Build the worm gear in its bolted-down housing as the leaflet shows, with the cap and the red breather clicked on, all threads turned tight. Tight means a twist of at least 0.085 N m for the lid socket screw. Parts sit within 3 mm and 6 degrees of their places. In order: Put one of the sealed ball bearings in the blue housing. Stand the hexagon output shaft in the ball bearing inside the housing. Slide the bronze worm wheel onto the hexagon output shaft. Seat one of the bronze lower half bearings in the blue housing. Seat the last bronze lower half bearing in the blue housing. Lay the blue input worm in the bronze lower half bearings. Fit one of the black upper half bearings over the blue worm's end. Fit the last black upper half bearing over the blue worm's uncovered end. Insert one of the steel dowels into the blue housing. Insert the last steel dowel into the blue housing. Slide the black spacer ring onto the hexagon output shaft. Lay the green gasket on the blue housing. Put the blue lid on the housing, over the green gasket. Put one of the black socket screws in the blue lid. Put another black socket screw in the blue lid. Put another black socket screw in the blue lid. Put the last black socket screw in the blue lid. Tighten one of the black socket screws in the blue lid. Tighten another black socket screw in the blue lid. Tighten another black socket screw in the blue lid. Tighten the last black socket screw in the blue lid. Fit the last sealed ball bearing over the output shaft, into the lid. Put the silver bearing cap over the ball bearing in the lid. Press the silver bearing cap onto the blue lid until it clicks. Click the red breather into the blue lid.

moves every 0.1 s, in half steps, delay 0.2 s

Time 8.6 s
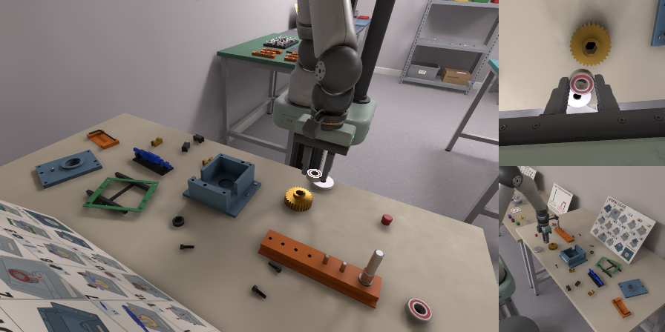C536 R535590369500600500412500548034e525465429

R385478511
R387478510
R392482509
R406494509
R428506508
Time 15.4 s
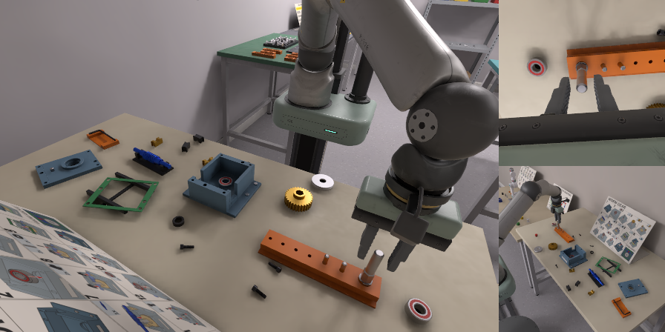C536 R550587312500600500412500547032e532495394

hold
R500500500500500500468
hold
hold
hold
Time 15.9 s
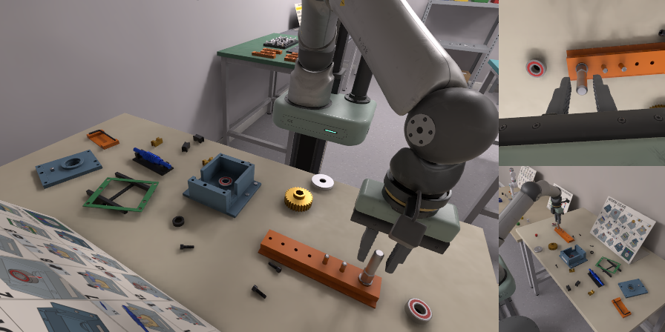C536 R550588312500600500412500547015e532495393

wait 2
R500486500
R497470503
R485448514e484472522
R470436528
R445450553
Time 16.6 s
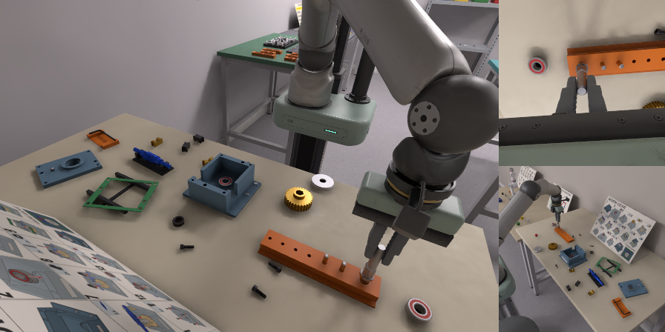C536 R550584312500600500412500547013e532494394

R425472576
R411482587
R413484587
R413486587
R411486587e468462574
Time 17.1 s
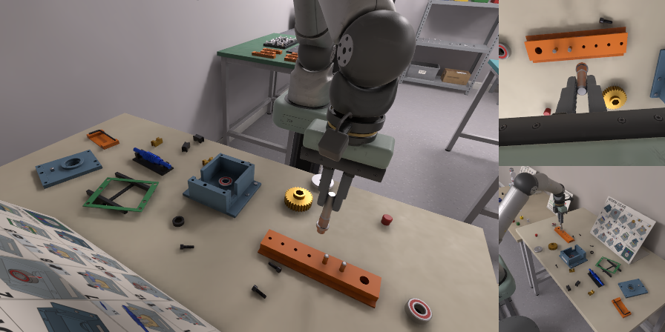C536 R529573333500600499412500547013e521476415

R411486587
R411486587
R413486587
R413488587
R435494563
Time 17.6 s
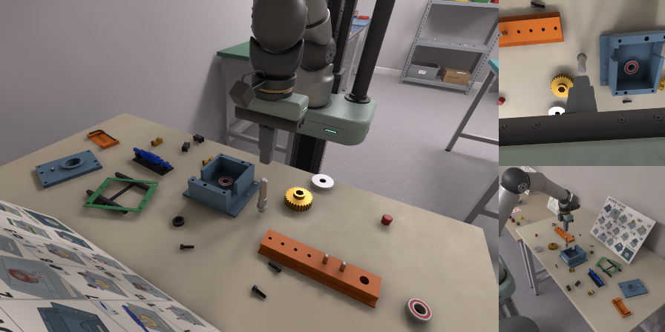C536 R504570357500600499412500547000e515466435

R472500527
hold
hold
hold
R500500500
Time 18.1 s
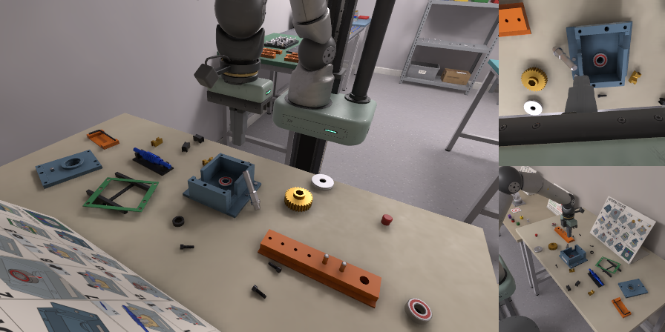C536 R495569366500600500412500547000e514464441

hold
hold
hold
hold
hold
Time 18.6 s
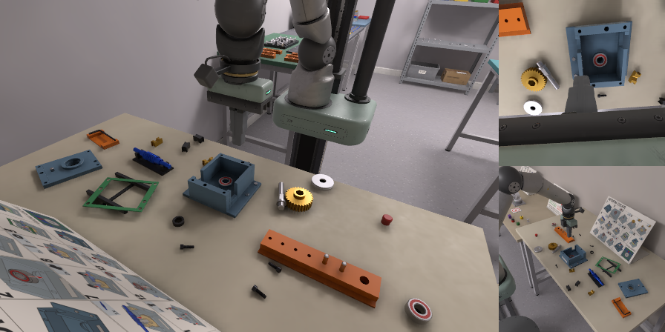C536 R495569366500600500412500547000e514464441

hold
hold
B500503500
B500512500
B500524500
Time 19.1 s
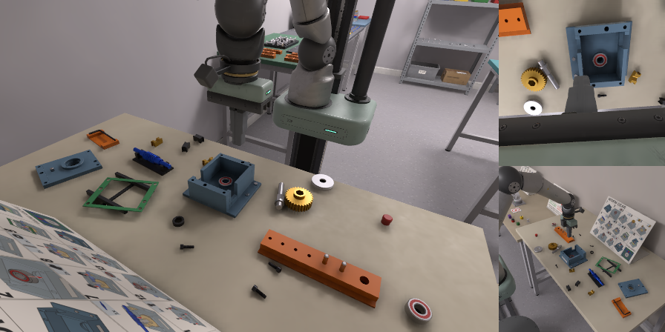C536 R495569366500600500412500547000e514464441

B500536501
B500547501
B500554501
B500559501
B500562501
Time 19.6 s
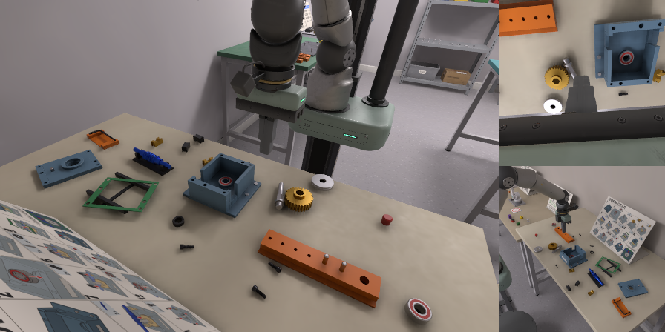C536 R515569355500600500412500547000e533464431

B500561500
B501558500
B501552501
B500544501
B500533500
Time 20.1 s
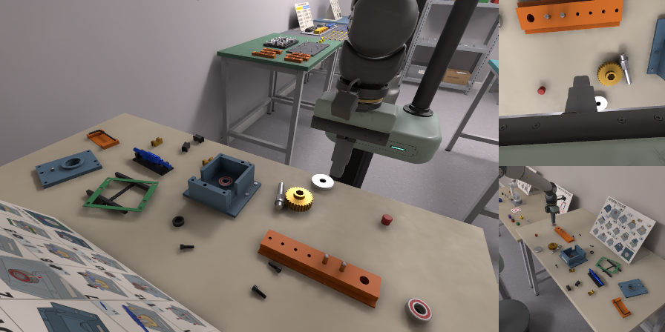C536 R544569339500600500411500546000e563464415

B500522500
B500510500
hold
hold
hold
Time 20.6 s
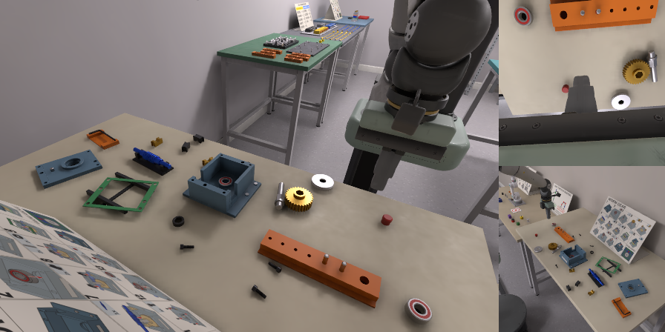C536 R554569334500600500411500546000e572464410

hold
hold
R500488500
R496476505497498501500
R480480523487494502500
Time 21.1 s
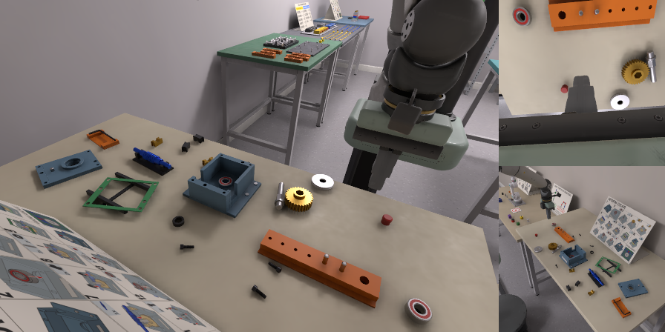C536 R553568334500600500411500546000e572464410

R463496542475490504510
R448520561466486508507
R439540568461484510506
R439544570461484510500
R442542567463484511506e466506571
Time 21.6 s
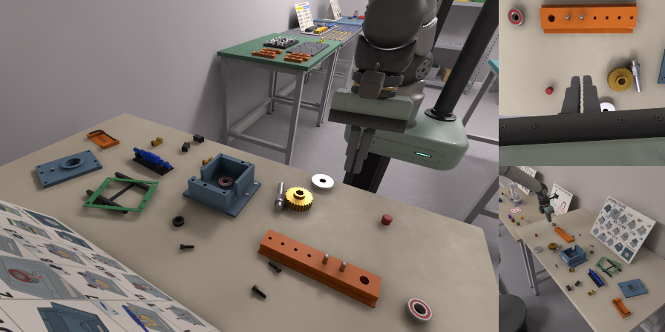C536 R542570347495597475407505536009e576458426

R445540564466486512500e448518580
R449536559470488513500
R449534557470488513506
R453538552470490513500
R459544547475492513503
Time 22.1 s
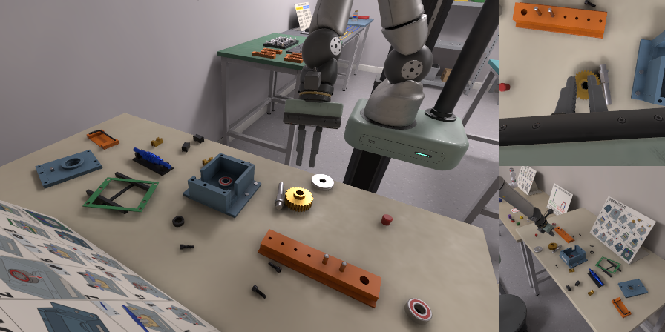C536 R529580363491585448403504523021e564462445

R475540530485494508500
R492534512493498502500
R497526501
R499516502500500500500
R500508500
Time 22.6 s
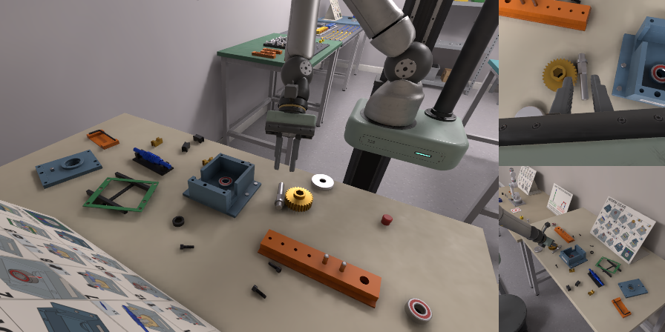C536 R521590371488574434402500518024e547481470

hold
R500500500
hold
hold
R500512500
R500524500
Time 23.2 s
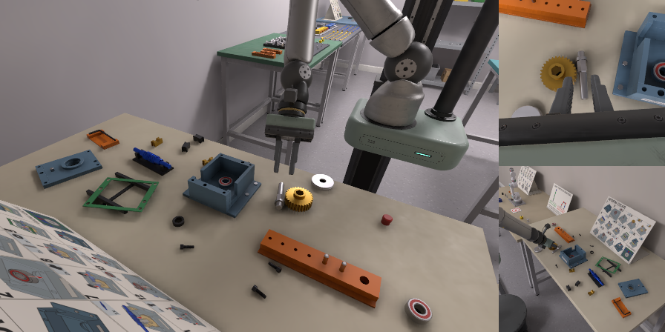C536 R521592371488574434402500517024e545482470

R500532500
R500532500
R500530500
R500526500
R500524500
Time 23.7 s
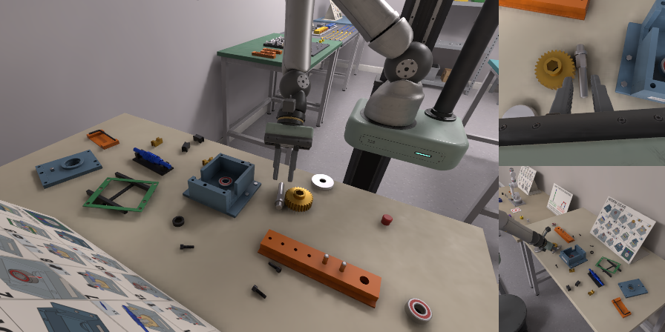C536 R521599371488574434402500517024e539488469

R500520500
R500510500
R500502500500498500500
hold
R500500500500500500476
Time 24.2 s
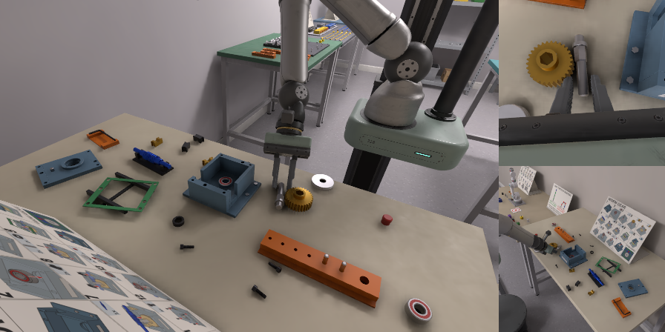C536 R521604371488574434402500517024e537491468

hold
hold
hold
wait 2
R498486499
R498468499
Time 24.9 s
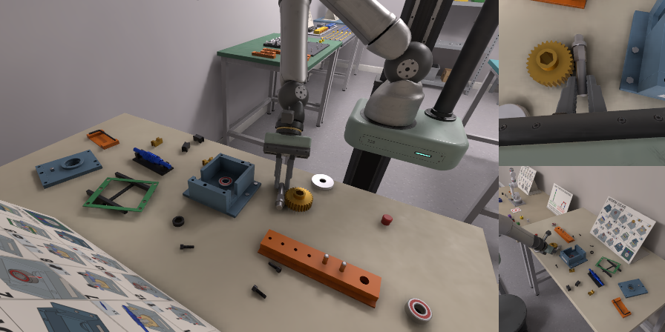C536 R521604371489574434401500517013e537491468

R498442499502500501500
R496422501506500500500
R485412501521498501500
R472414501536498499500
R469436498547496499500
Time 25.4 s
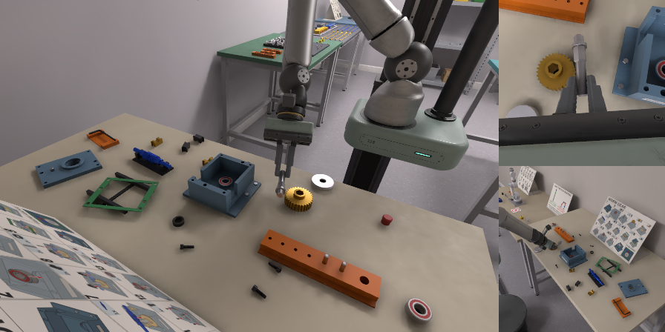C536 R520590372489578438401499517013e551475464

R465460499551496500500
R460472501555496499500
R454478504561496499500
R450484504566496499500
R448486506570494498500e449546412
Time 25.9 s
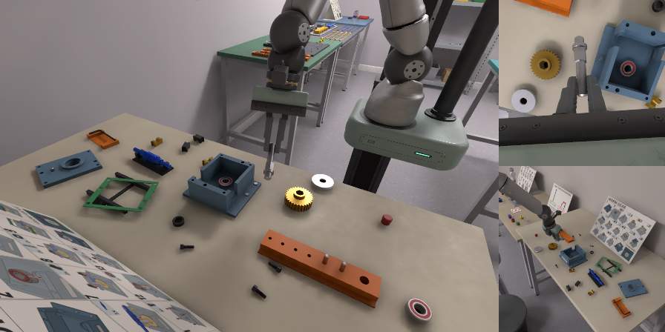C536 R511576372492598479401494511013e564463433

R446486505573494497500
R446484505573494495500
R446482503574494493500
R446484503574494493500
R451494501570494494500
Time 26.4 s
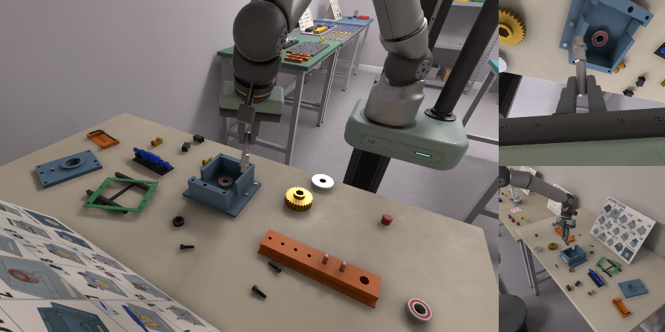C536 R498571373495592538400494502013e552475413

R468522500548496495500
R485550499524498497500
R495552503
R498540499
R500526500
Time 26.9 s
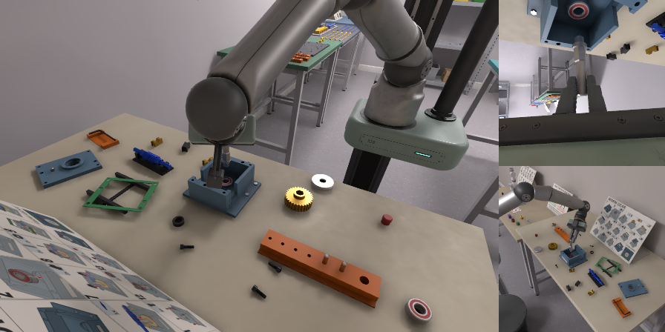C536 R488574373498563577400500497013e543500391

R500516500
hold
R500502500
hold
hold
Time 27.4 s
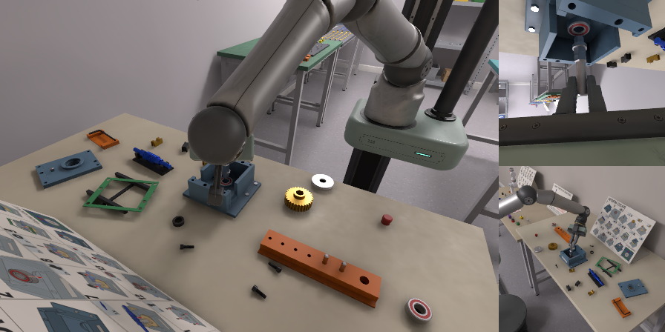C536 R488580373497563578400500497013e542503389

R500502500498494499500
R500502500496486499500
R500502500496480499500
R500504500496476499500
R500504500496474499500e509470518
R500502500496474501500
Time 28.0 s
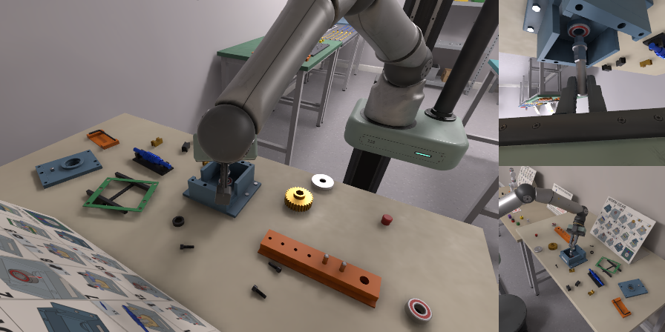C536 R488581373490565576401500487013e543500391

R500504500496476501500
R501506498498478499500
R500510500500486500500
R500514500
R500516500
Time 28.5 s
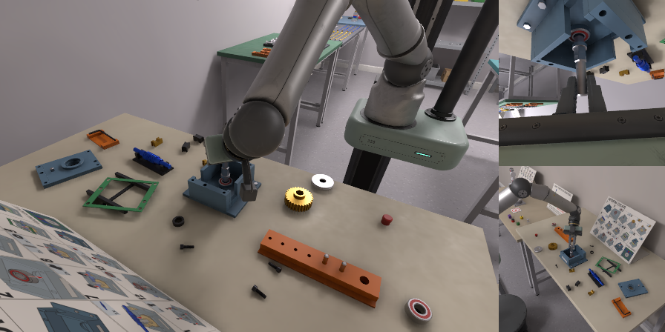C536 R487583373473567569407500464013e546493394

R500514500
R500508500
R500502500
hold
hold
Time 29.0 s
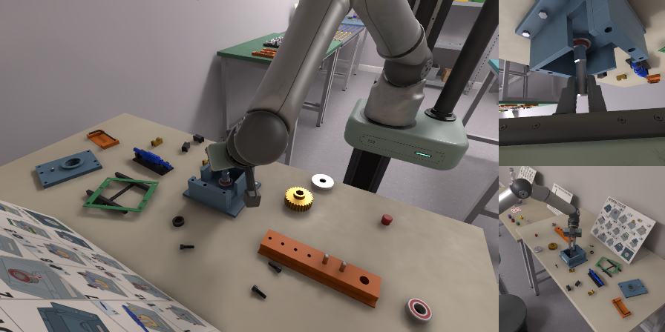C536 R488586373472567569407500462013e545494393

R500502500500500500510
R500502500500500500507
hold
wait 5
R500486500
R500470500
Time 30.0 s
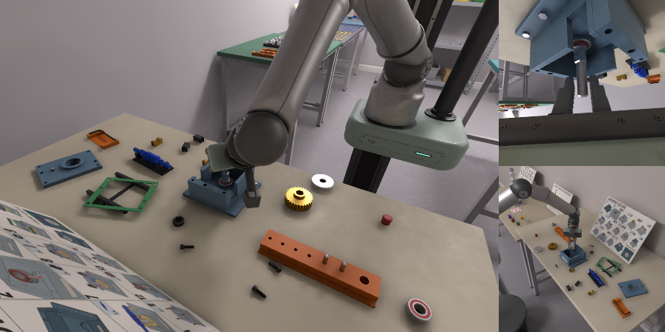C536 R488586373472567569407500462020e545494393

R504448499498500499500
R514436496492502499500
R548458489471510499500
R584496482451520496507e530432561
R602520477441526493500e532434568
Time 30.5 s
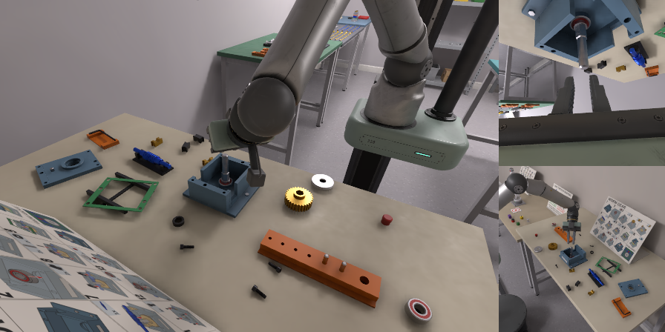C536 R490575372473571565407498464020e549487396

R606532472438530490506e535440566
R607534470439532488500e534450564
R604532471442532485506e530458561
R589534475453526484500e518474546
R566538480464520488504e503488530
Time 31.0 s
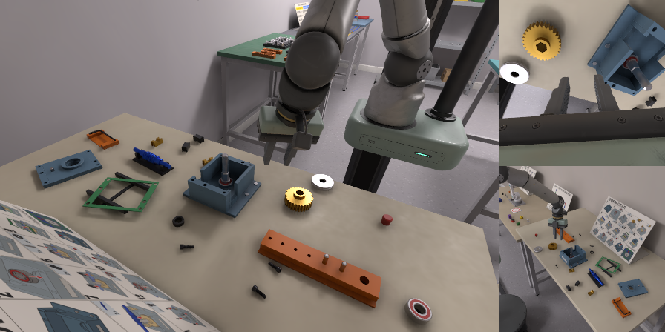C536 R521582365493598517400493496039e560468417

R537538489480512491500e491500514
R514530496491504495500
R503522499
R502514501
hold
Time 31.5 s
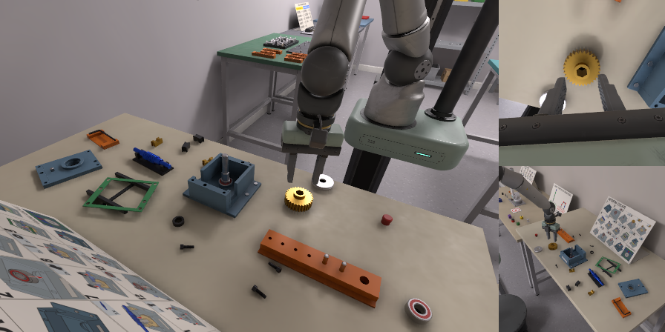C536 R530590362500600500400500506043e560468420

R500502500
hold
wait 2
R500508500
R500518500
R500530500
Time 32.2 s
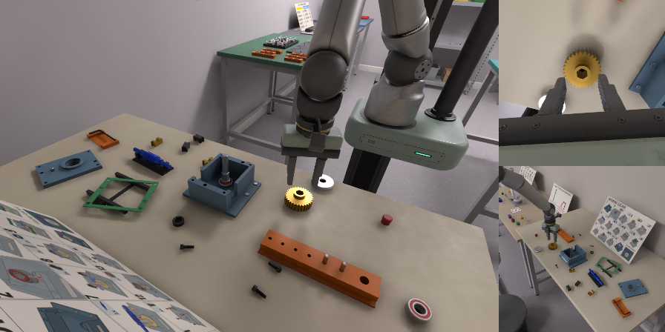C536 R531591362500600500400500506043e559468419

R500536500500498500500
R500532500
R501522498
R500510500
hold
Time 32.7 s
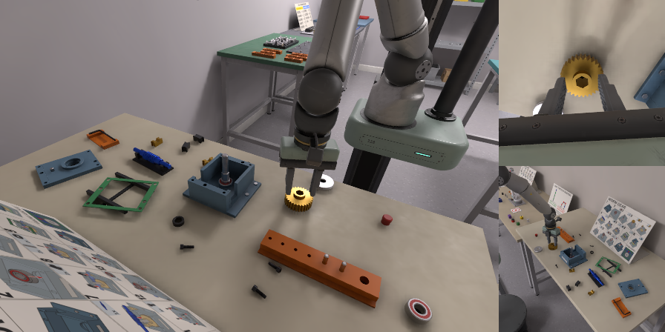C536 R531599362500600500400500505043e555472416

hold
R500500500500500500460
R500500500500500500460
R500500500500500500466
hold
